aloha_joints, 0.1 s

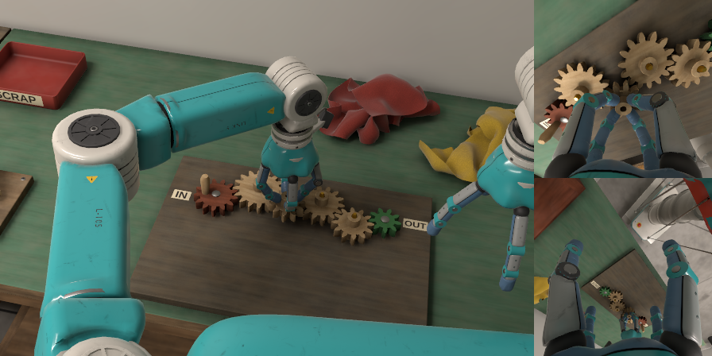R joints 100 51 -60 118 114 -99 3, 331 -120 244, 0 0 -100, 0 100 0, 126, tips 0 -73 123, 72 0 123, 0 72 123, -72 0 123. L joints 85 36 -74 76 -90 87 -24, 534 126 64, 0 -1 -100, 17 -99 1, 18, tips 0 16 121, 15 0 121, 0 -15 121, -15 0 121. Torso joints 425. Camera -208 138 843, 71 2 -71, 7 -100 4
[1.478, 0.625, -1.294, 1.327, -1.571, 1.512, -0.413, 0.14, 0.000, 0.016, 0.121, 0.015, 0.000, 0.121, 0.000, -0.015, 0.121, -0.015, 0.000, 0.121, 1.745, 0.890, -1.042, 2.067, 1.990, -1.729, 0.046, 1.00, 0.000, -0.073, 0.123, 0.072, 0.000, 0.123, 0.000, 0.072, 0.123, -0.072, 0.000, 0.123, 0.425]

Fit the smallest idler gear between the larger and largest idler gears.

[1.468, 0.621, -1.299, 1.324, -1.579, 1.502, -0.413, 0.02, 0.000, 0.011, 0.118, 0.006, 0.000, 0.117, 0.000, -0.007, 0.117, -0.005, 0.000, 0.117, 1.745, 0.890, -1.042, 2.067, 1.990, -1.729, 0.046, 1.00, 0.000, -0.073, 0.123, 0.072, 0.000, 0.123, 0.000, 0.072, 0.123, -0.072, 0.000, 0.123, 0.425]
